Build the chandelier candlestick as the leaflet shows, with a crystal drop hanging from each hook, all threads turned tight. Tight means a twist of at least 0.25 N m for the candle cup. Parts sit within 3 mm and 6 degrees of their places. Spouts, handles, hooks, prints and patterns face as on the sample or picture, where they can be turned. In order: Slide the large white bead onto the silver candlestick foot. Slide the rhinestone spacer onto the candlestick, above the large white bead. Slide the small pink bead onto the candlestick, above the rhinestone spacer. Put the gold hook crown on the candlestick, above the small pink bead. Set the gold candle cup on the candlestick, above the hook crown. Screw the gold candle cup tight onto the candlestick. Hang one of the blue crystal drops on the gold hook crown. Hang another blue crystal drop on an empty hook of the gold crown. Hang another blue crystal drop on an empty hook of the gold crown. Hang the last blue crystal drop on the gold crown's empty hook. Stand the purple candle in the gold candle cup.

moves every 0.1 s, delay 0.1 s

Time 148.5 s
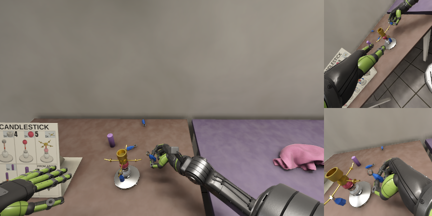C535 R489635343418556506507500600006t518532607i519560608m507544565r490542557l479541552e585624271 L425607283500600500467500406047t569412587i534356596m506345600r477352593l451377583e377534199

R501497483501496509500
hold
hold
hold
hold
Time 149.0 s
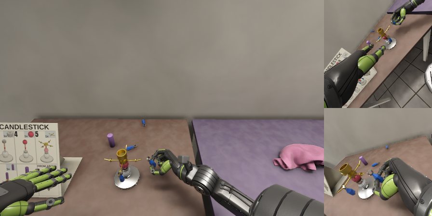C535 R489634337412547502502500600006t518532607i519560608m507544565r490542557l479541552e590621264 L425607283500600500467500406047t569412587i534356596m506345600r477352593l451377583e377534199

hold
R500500499
hold
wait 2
R494500500
R488500500
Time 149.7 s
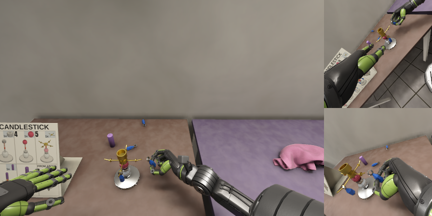C535 R489634337412547502502500600006t518532607i519560608m507544565r490542557l479541552e590621265 L425607283500600500467500406047t569412587i534356596m506345600r477352593l451377583e377534199

R487500500t499502499i501495498r499501500
R490500500
R492501500
R492502499
R491503499
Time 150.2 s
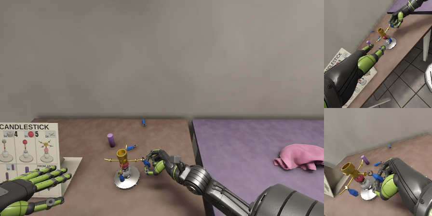C535 R484635338412547502502500600005t518532607i519560608m507544565r490542557l479541552e585625265 L425607283500600500467500406047t569412587i534356596m506345600r477352593l451377583e377534199

R490503499e492505504
R492504500e494503503
R496503500t500501499i500497499
R498502499i500499500
Rt500499500i500501500
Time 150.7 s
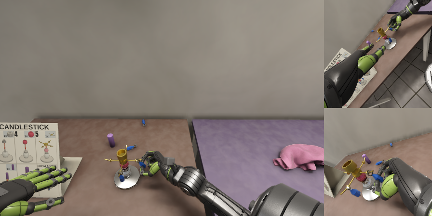C535 R479638338412547502502500600006t517532607i519560608m507544565r490542557l479541552e581628266 L425607283500600500467500406047t569412587i534356596m506345600r477352593l451377583e377534199

R500500499t500496501i500503500
Rt500494500i500505499
Rt499491500i499510499m500499504r500498503l500499503
Rt499495500i498507500m500500506r500498504l500499504
Rt500499499m500499507r501498504l500499503
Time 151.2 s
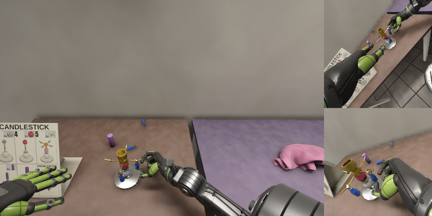C535 R479638338412547502502500600015t517525607i519566607m507544565r490542558l478541553e580628266 L425607283500600500467500406047t569412587i534356596m506345600r477352593l451377583e377534199

Rt500501499m500500506r501498503
R501498499t500501499r500499503l500500502
hold
hold
Rr500501502l500500502
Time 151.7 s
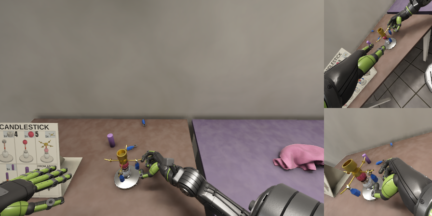C535 R479638338412547502502500600018t517524606i517570608m507543574r490539563l478540557e580628266 L425607283500600500467500406047t569412587i534356596m506345600r477352593l451377583e377534199

hold
hold
Rl501499501
hold
R502498499
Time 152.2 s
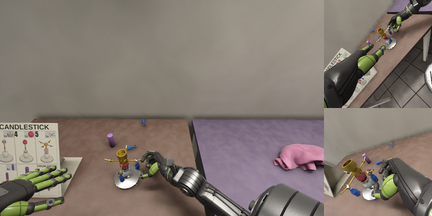C535 R479638338412547502502500600018t517524606i517570608m507543574r490540566l478540559e580628266 L425607283500600500467500406047t569412587i534356596m506345600r477352593l451377583e377534199

R512492499
R525485500
R530483505500496496500
R529486511500491491500
R523492515501488487500
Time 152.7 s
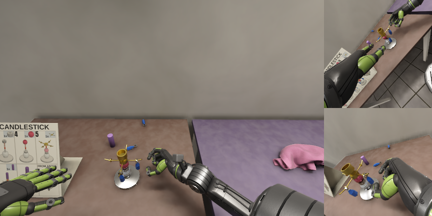C535 R487633338413549500500500600018t517524606i517570608m507543574r490540566l479539560e590621269 L425607283500600500467500406047t569412587i534356596m506345600r477352593l451377583e377534199

R518496516501488486500
R514498516502488487500
R511499515503488487500
R510500515503488487500
R510500515504488487500
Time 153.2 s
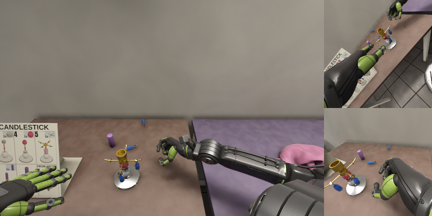C535 R497632346429568484478500597018t517524606i517570608m507543574r490540566l479539560e603594294 L425607282500600500467500406047t569412587i534356596m506345600r477352593l451377583e377534199

R511500515505488487500
R511500515505488488500
R510500515506488488500
R509500514506488488500
R509500513507487488500
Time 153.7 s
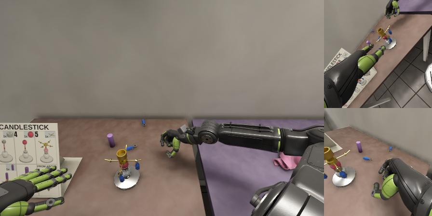C535 R503634354451584477456500590018t517524606i517570608m507543574r490540566l479539560e602575307 L425607282500600500467500406047t569412587i534356596m506345600r477352593l451377583e377534199

R509500513507487488500
R509501513508487489500
R509501512508488490500
R509501512509488490500
R509501512509488490500
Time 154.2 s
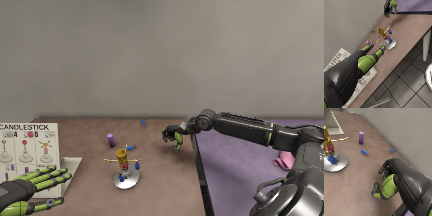C535 R509635362475595480437500577018t517524606i517570608m507543574r490540566l479539560e598579310 L425607282500600500467500406047t569412587i534356596m506345600r477352593l451377583e377534198

R506500508507492493500
hold
hold
R500499498500500500500
hold
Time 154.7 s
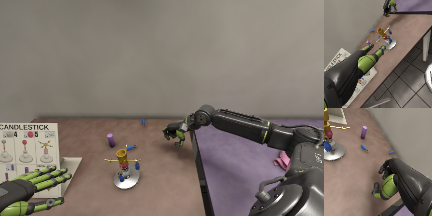C535 R512636366487598486428500569018t517524606i517570608m507543574r490540566l479539560e597580311 L425607282500600500467500406047t569412587i534356596m506345600r477352593l451377583e377534198

hold
B506500504
B518501513
B531502522
B539503527
B540503528
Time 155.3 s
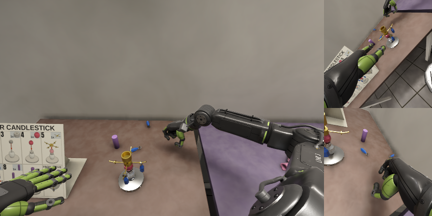C535 R511635367486598487428499569018t517524606i517570608m507543574r490540566l479539560e595581314 L424606283500600501467501406047t569412587i534356596m506345600r477352593l451377583e375534201

B534502523
B521501514
B509500507
B511499509
B523499517
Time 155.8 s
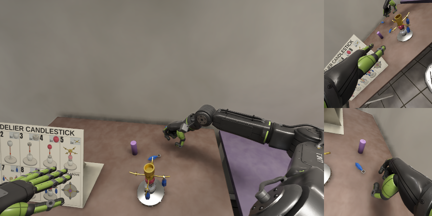C536 R513636364487598486428501569018t517524606i517570608m507543574r490540566l479539560e599579309 L426607281501600500467500406047t569412587i534356596m506345600r477352593l451377583e379534196

B536499525
B542499528
B539498526
B528499519
B512500509
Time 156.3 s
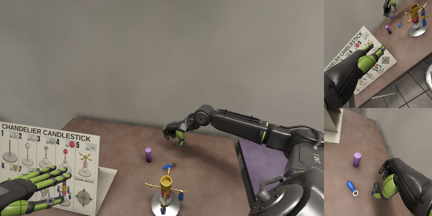C535 R512636366487598486428500569018t517524606i517570608m507543574r490540566l479539560e594581314 L424607283500600500467500406047t569412587i534356596m506345600r477352593l451377583e376534199

hold
hold
hold
hold
hold
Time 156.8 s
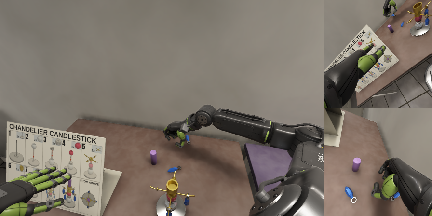C535 R512635366487598487428500569018t517524606i517570608m507543574r490540566l479539560e596580313 L425606282500600501467501406047t569412587i534356596m506345600r477352593l451377583e376534200

hold
hold
hold
hold
R505500504504495496500i500499500
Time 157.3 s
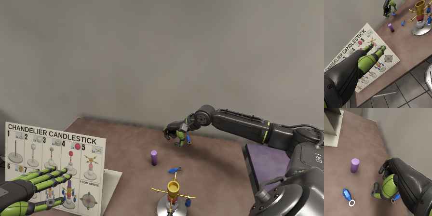C535 R512636366487598486428500569018t517524606i517570608m507543574r490540566l479539560e597580311 L425607282500600500467500406047t569412587i534356596m506345600r477352593l451377583e377534198

R508502510509490492500t500503500i500497499l500500499
R510502512511487492500t500501500i500499500l501500500
R512502511511487492500l500500501
R513502510512488492500l500500501
R512502510513488493500
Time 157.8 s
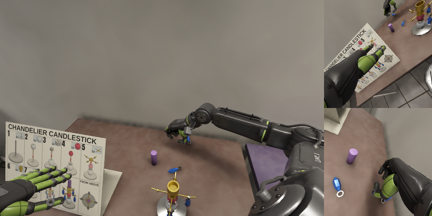C535 R517637371499600499417500556016t517525606i517568608m507543574r490540566l479539559e596580312 L425607282500600500467500406047t569412587i534356596m506345600r477352593l451377583e377534198

R512502510513487493500
R513502510512487494500
R513503510512488495500
R513503510513488495500
R513503510514488496500
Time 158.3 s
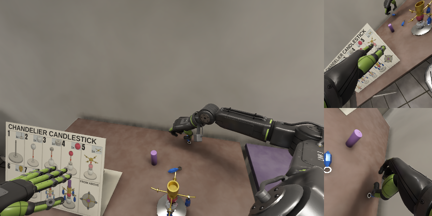C535 R524639378508597523406500535016t517525606i517569608m507543574r490540566l479539560e598578311 L425607282500600500467500406047t569412587i534356596m506345600r477352593l451377583e377534198

R513503509514488497500
R513504509514487497500
R514505510514487497500
R514507511514487498500
R514509511513488499500
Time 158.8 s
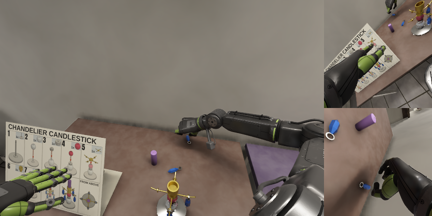C535 R531641385506587548401500512016t517525606i517569608m507543574r490540566l479539560e601574309 L425607282500600500467500406047t569412587i534356596m506345600r477352593l451377583e377534199

R512515509512490499500
R510518507510491500500
R506512503506494500500
hold
R500498499
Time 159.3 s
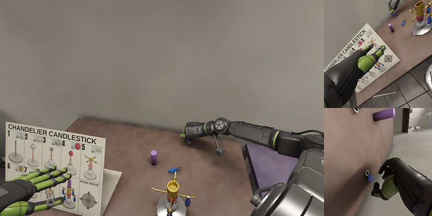C535 R536648391496577564400499495016t517525606i517569608m507543574r490540566l479539560e601581306 L425607282500600500467500406047t569412587i534356596m506345600r477352593l451377583e377534198

hold
R499499499
R499501502
R498503505
R497507505501499500500
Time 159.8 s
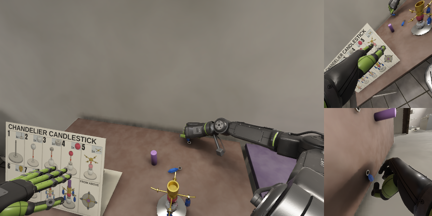C535 R536649391496577564400500494016t517525606i517569608m507543574r490540566l479539560e600582306 L425607282500600500467500406047t569412587i534356596m506345600r477352593l451377583e377534198

R497511504
R498513502
R499513500
R499510499
R499506499
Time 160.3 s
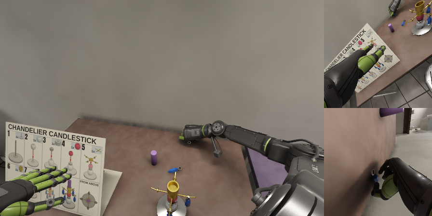C535 R535655394496576564400500493016t517525606i517569608m507543574r490540566l479539560e596590306 L425607282500600500467500406047t569412587i534356596m506345600r477352593l451377583e377534198

hold
R500500499
hold
hold
Rt501505500i501495500
hold
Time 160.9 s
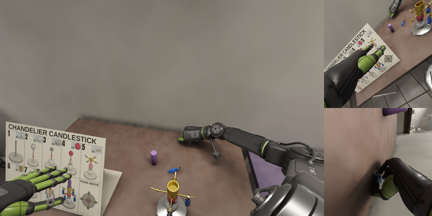C535 R535657394496576565400500493016t517525606i517569608m507543574r490540566l479539560e596592306 L425607282500600500467500406047t569412587i534356596m506345600r477352593l451377583e377534199

hold
Ri500495500
Ri500495500
Rt500497500
Ri501495500
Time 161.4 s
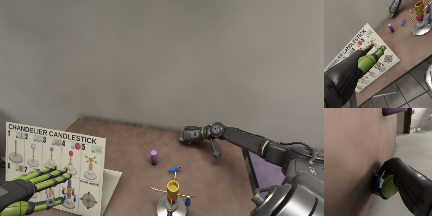C535 R535657394496576565400500493008t518530606i518562608m507543574r490540566l479539560e596592306 L425607282500600500467500406047t569412587i534356596m506345600r477352593l451377583e377534199

Rt500501499i500499499l500500499
Rt500505499i500497498m500500497r500500497l500500497
Rl501500497
R500494498m500500497r500500497
R500484498i501496499m500500497r500500497l501501497
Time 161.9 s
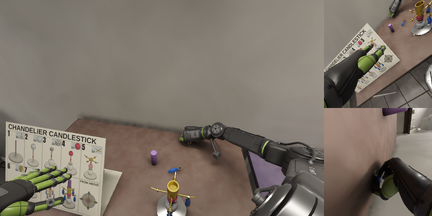C535 R535657394496576564400500493006t517531606i518560607m507543571r490540563l479539557e596592306 L425607282500600500467500406047t569412587i534356596m506345600r477352593l451377583e377534199

R498471496500502500500m500500497
R495462489499504500500t500501499i500497499m500500497r500501497e515452507
R492465482498506500500l500501499e513449507
R491478480498507500500
R489488479497507501500r500501500
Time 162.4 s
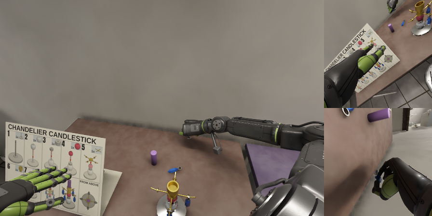C535 R533643389500577563400501500006t518531606i518560607m507544567r490541560l479541554e601575308 L425607282500600500467500406047t569412587i534356596m506345600r477352593l451377583e377534198

R489490480497507501500
R490491479497508501500e504492497
R489489473493509502500e504490497
R487489465488509502500
R487489464485508502500
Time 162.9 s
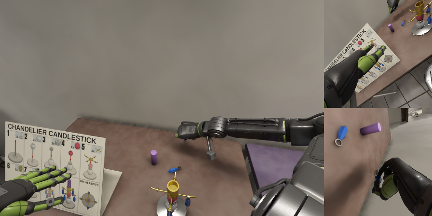C535 R528638376508583555401500514006t518531606i518560607m507543567r490541560l479541554e603566308 L425606282500600500467500406047t569412587i534356596m506345600r477352593l451377583e377534198

R489491468483506503500
R491493472482503504500
R492495474482502504500
R493495475483502504500
R494495475483501504500
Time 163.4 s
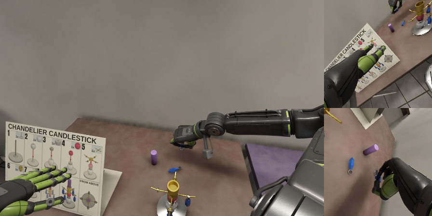C535 R522636360506596527403500522006t518531606i518560607m507543567r490541560l479541554e603559309 L425606282500600500467500406047t569412587i534356596m506345600r477352593l451377583e377534198

R494496475482500504500
R494496475482500504500
R493497475482501505500
R494497475483501505500
R494498475482500504500
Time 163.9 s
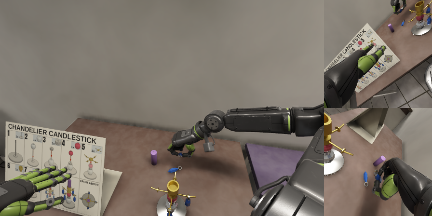C535 R518634345498600494403500523006t518531606i518560607m507543567r490541560l479541554e603558309 L425606282500600500467500406047t569412587i534356596m506345600r477352593l451377583e377534198

R494498475482500504500
R494498476483500504500
R495498478485499504500
R497498485490499503500
R499499493496500501500
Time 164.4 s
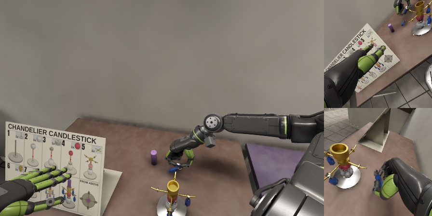C535 R515634333491593465403500523006t518531606i518560607m507543567r490541560l479541554e603564308 L425606282500600500467500406047t569412587i534356596m506345600r477352593l451377583e377534198

R500499498
hold
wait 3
R499499499
hold
hold
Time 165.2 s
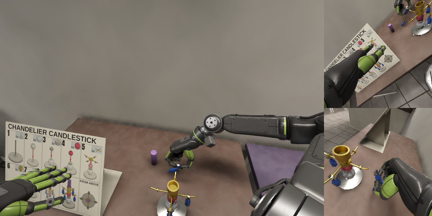C535 R515634332491593464403500523006t518531606i518560607m507543567r490541560l479541554e603566308 L425606282500600500467500406047t569412587i534356596m506345600r477352593l451377583e377534199

hold
R497499494
R495500490
R495501490
R496501491
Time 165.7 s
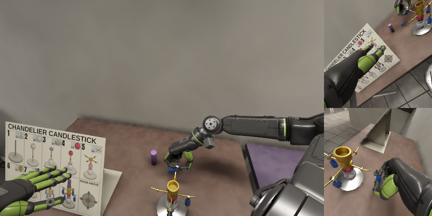C535 R514634330491593464403500523006t518531606i518560607m507543567r490541560l479541554e603566308 L425606282500600500467500406047t569412587i534356596m506345600r477352593l451377583e377534198

R497501491
R498502490
R498503489
R498504488
R499504490
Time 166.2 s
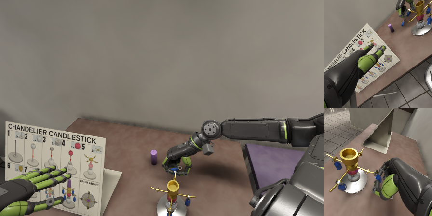C535 R512635326491593464403500523006t518531606i518560607m507543567r490541560l479541554e603566308 L425606282500600500467500406047t569412587i534356596m506345600r477352593l451377583e377534199

R499503494t499501499i500498499m500500501
R499502497i500499500m500500501
Rt500499500i500501500m500500499
R500499498t500496501i499503500m500500499
Rt500494501i499505500
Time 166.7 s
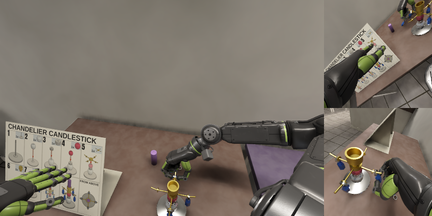C535 R512637323491593464403500523006t517531606i518561608m507543568r490541560l479541554e603567308 L425606282500600500467500406047t569412587i534356596m506345600r477352593l451377583e377534199

Rt500492500i499509499m500500503r500500502l500500502
Rt499496500i499507500m500500505
Ri500504500m499500506
Rr499500502l500500502
hold
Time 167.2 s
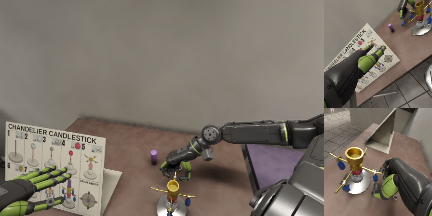C535 R512637323491593464403500523018t517523607i517570608m507543572r491541562l479541556e603566308 L425606282500600500467500406047t569412587i534356596m506345600r477352593l451377583e377534199

Rm500500501r500500502
Rr500500502l500499501
hold
hold
Rr500499501l500499501
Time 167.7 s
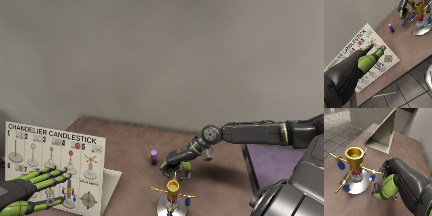C535 R512637323491593464403500523018t516524607i517570608m506543574r490541565l478540558e603566308 L425606282500600500467500406047t569412587i534356596m506345600r477352593l451377583e377534199

hold
Rr500499501
Rl501500501
hold
R502494506
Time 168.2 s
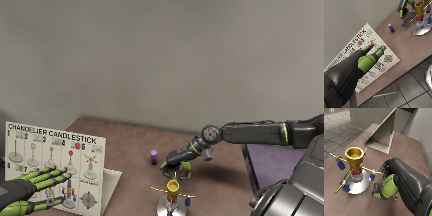C535 R512637323491593464403500523018t516524607i517570608m506543574r490540566l478539559e603566308 L425606282500600500467500406047t569412587i534356596m506345600r477352593l451377583e377534199

R504485519
R505482525502495499500t501502499i500498499
R503487520505488499500t501506498i501495498m500500498r500500498l500500498
R500494513507484499500t501503499i500498499m500501500r500500499l500500499
R499498507508483499500t500505499i500496499m500500498r500501498l500500498
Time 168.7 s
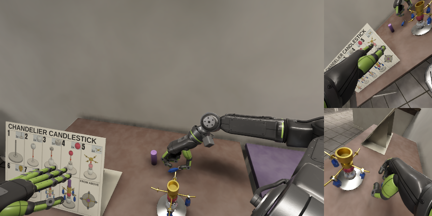C535 R514632332495594466401500515015t517525606i518568607m506543573r490540566l479539559e602572308 L425606282500600500467500406047t569412587i534356596m506345600r477352593l451377583e377534199

R499499504508482500500t500498501i499502502m500500502r500500501l500500501
R499500502507482500500
R499501501507482501500m500500502
R499502500508482501500i500501500
R499502500508482502500
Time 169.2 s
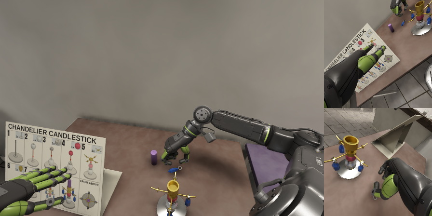C535 R514632336503598479402500482015t517526606i517568608m506543574r490540566l478539559e596583311 L425606282500600500467500406047t569412587i534356596m506345600r477352593l451377583e377534198

R499502500507482502500
R500502500507483502500
R500502501507483503500
R500502500507482504500
R500502500506482504500
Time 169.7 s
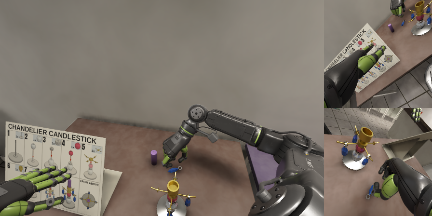C535 R514634337503600494413500451015t517526606i517569608m506543574r490540566l478539559e592588312 L425606282500600500467500406047t569412587i534356596m506345600r477352593l451377583e377534198

R500503500506483504500
R500503501506483505500
R500502501505482505500
R500502500505482505500
R501502501505483506500
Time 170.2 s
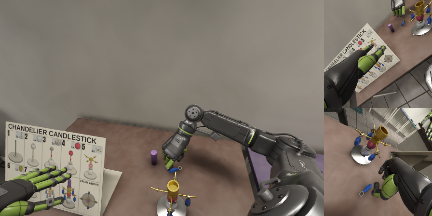C535 R513636338495600504433500425015t517526606i517569608m506543574r490540566l478539559e589591314 L425606282500600500467500406047t569412587i534356596m506345600r477352593l451377583e377534198

R501502501504483506500
R501503501504482506500
R500503501504482506500
R501503502503482507500
R501503502502482507500
